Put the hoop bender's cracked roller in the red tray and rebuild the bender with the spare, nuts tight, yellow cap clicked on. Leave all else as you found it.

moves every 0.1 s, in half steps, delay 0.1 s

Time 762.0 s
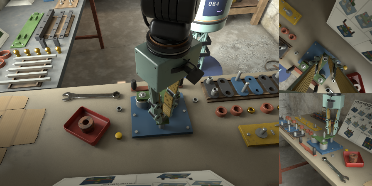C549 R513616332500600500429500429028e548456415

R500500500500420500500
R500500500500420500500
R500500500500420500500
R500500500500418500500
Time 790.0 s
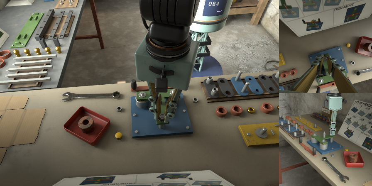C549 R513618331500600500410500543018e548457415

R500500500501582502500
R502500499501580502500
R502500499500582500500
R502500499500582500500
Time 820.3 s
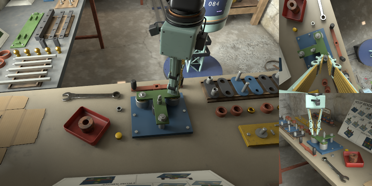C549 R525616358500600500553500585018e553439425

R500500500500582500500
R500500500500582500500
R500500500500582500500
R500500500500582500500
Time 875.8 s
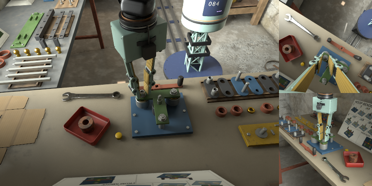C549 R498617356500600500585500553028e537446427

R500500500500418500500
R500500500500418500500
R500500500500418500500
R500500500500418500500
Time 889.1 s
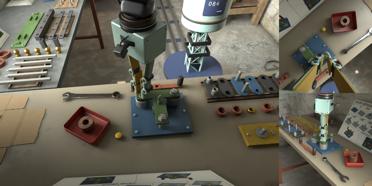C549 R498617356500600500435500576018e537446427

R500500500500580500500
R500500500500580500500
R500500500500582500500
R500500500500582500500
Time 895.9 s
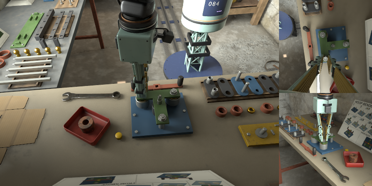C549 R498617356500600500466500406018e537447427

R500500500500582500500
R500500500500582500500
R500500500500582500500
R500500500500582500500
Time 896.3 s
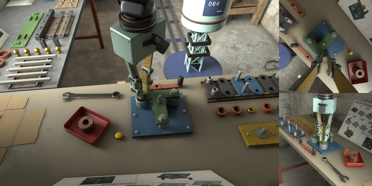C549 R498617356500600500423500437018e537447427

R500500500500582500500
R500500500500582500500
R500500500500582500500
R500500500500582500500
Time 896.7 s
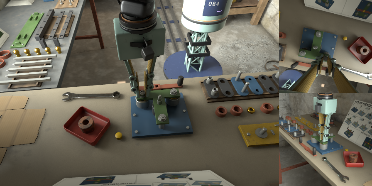C549 R498617356500600500400500493018e537447427

R500500500500582500500
R500500500500582500500
R500500500500582500500
R500500500500582500500
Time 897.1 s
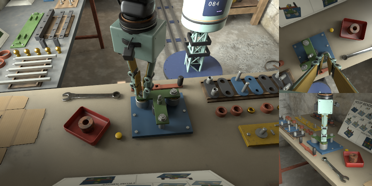C549 R498618356500600500415500552018e537447427

R500500500500582500500
R500500500500582500500
R500500500500580500500
R500500500500580500500
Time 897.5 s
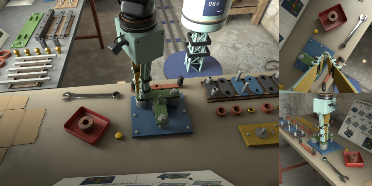C549 R498618356500600500461500592018e537447427

R500500500500582500500
R500500500500582500500
R500500500500582500500
R500500500500582500500
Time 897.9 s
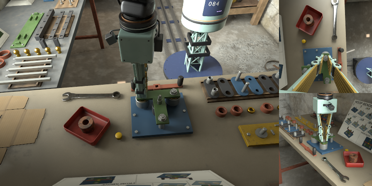C549 R498618356500600500521500598018e537447427

R500500500500582500500
R500500500500582500500
R500500500500582500500
R500500500500582500500
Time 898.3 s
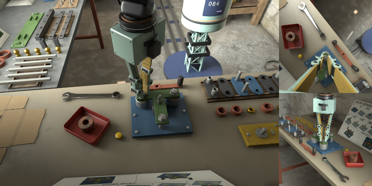C549 R498618356500600500574500567018e537447427

R500500500500582500500
R500500500500582500500
R500500500500582500500
R500500500500580500500
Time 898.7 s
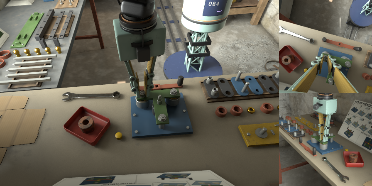C549 R498618356500600500599500512018e537447427

R500500500500572500510
R500500500500544500500
R500500500500516500500
R500500500500502500500
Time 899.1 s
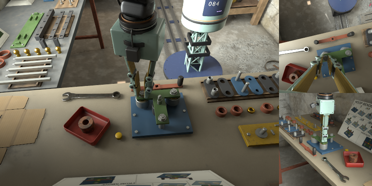C549 R498618356500600500595500470027e537447427

hold
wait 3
R500500500500466500500
R500500500500432500500
R500500500500418500500
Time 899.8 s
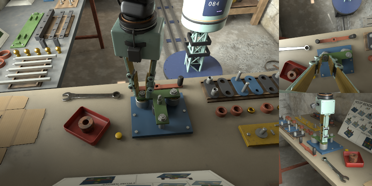C549 R498618356500600500600500494028e537447427

R500500500500418500500
R500500500500418500500
R500500500500418500500
R500500500500418500500
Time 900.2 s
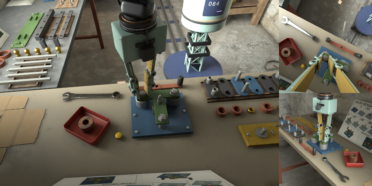C549 R498618356500600500585500553028e537447427

R500500500500418500500
R500500500500418500500
R500500500500418500500
R500500500500418500500
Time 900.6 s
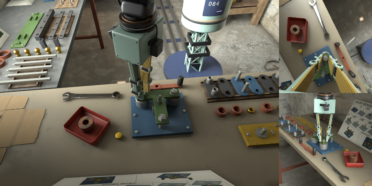C549 R498618356500600500545500589028e537447427

R500500500500418500500
R500500500502418499500
R500500500502420499500
R500500500500420500500
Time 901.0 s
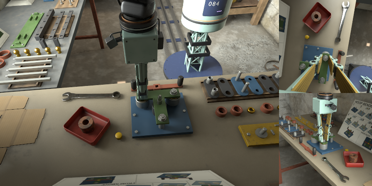C549 R498618356500600500485500599028e537447427

R500500500500418500500
R500500500500418500500
R500500500500418500500
R500498500500418500500
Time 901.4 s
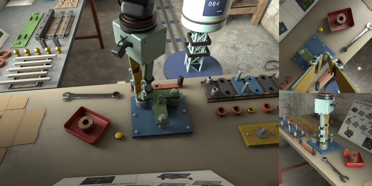C549 R498618356500600500431500572028e537447426

R500500500500418500500
R500502500500418500500
R500500500500418500500
R500498500500418500500
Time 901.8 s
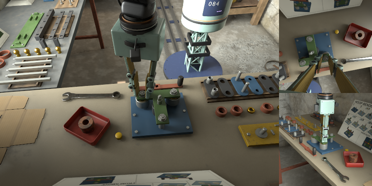C549 R498618356500600500402500519028e537447427

R500500500500418500500
R500500500500420500500
R500500500500420500500
R500500500500420500500
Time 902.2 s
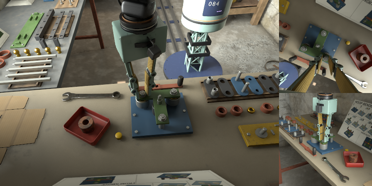C549 R498618356500600500409500459028e537447427

R500500500502418499500
R500500500502418499500
R500500500500418500500
R500500500499418498500
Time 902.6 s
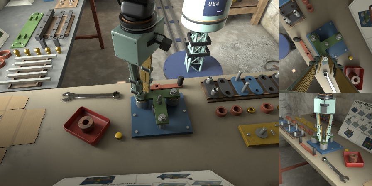C549 R498618356500600501450501414028e537447426

R500500500500418500500
R500500500500418500500
R500500500500428500472
R498500501500456500500
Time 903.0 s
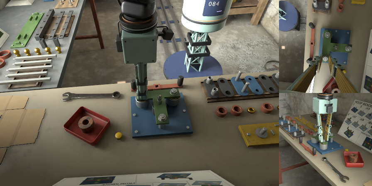C549 R498618356500600500508501400028e537447426

R500500500500484500500
hold
hold
hold
hold
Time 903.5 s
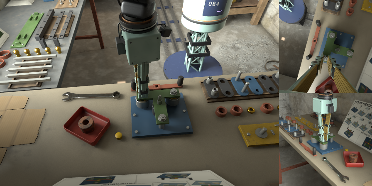C549 R498618356500600500521501402018e537447426

R500500500500534500500
R500500500500568500500
R500500500500582500500
R500500500500582500500
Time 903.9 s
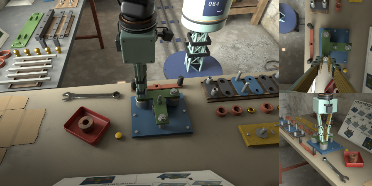C549 R498618356500600501489501401018e537447426

R500500500500582500500
R500500500500582500500
R500500500500582500500
R500500500500582500500
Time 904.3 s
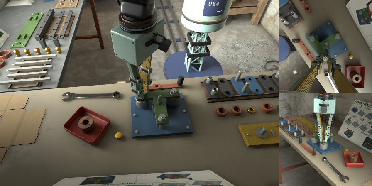C549 R498618356500600501433501426018e537447426

R500500500500582500500
R500500500500582500500
R500500500500582500500
R500500500500582500500
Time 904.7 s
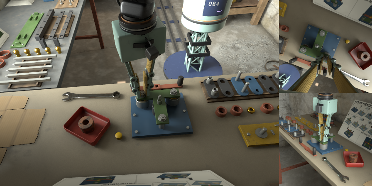C549 R498618356500600500402500478018e536447427

R500500500500582500500
R500500500500582500500
R500500500501582502500
R500500500501582502500
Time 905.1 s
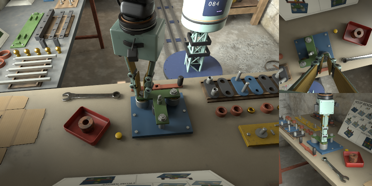C549 R498618356500600500408500539018e536447427

R500500500500582500500
R500500500500582500500
R500500500500582500500
R500500500500582500500
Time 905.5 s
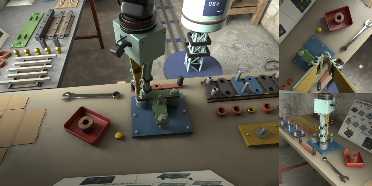C549 R498618356500600500448500585018e537447426

R500500500500582500500
R500500500500582500500
R500500500500582500500
R500500500500582500500
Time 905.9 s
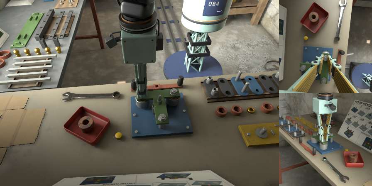C549 R498618356500600500515500599018e536447427

R500500500500582500500
R500500500500580500500
R500500500500580500500
R500500500500582500500
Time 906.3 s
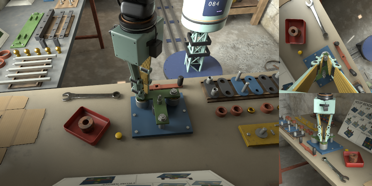C549 R498618356500600500563500578018e536447427

R500500500500582500500
R500500500500582500500
R500500500500582500500
R500500500500584500500
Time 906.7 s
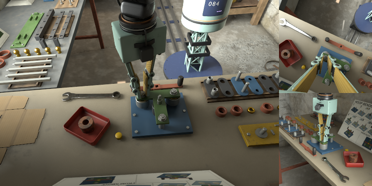C549 R498618356500600500596500527018e536447427

R500500500500566500500
R500500500500534500500
hold
hold
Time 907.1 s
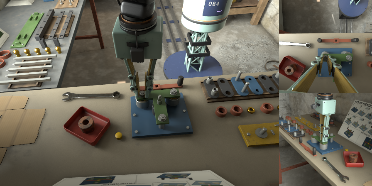C549 R498618356500600500600500492018e536447427

R500500500500504500510
R500500500500504500509
hold
hold
hold
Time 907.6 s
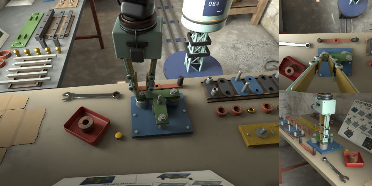C549 R498618356500600500600500490028e536447427

hold
R500498500
R500492500
R500484500
R496470502500496500500
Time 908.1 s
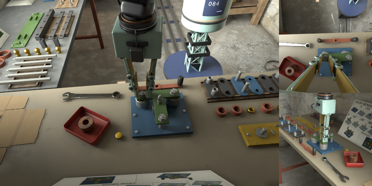C549 R498617356500600500599500490028e537446427

R488458504502488499510
R465460511502468499500
R443474516500446500500
R431490520500434500500
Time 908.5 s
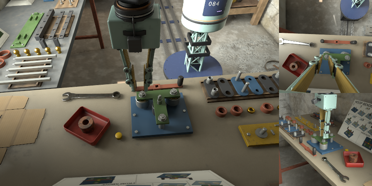C549 R495610357500600500600500501028e536443430

R431500520500428500500
R434508520500426500500
R431510520500426500500
R433512519501426502500
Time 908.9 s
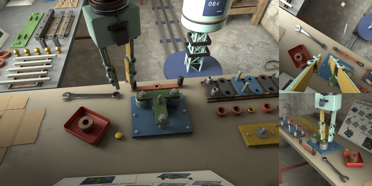C549 R478609362501600500582499557038e525446434

R434516520501426502500
R434518520499426503500
R433522519499426503500
R439532518499432503500
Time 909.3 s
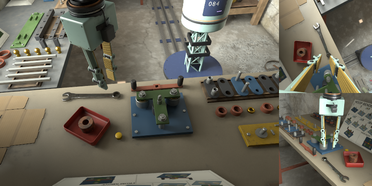C549 R466612365501600500545499589038e519450436

R451540514499448503500
R466544513499466503500
R483534506499482503500
R496518502
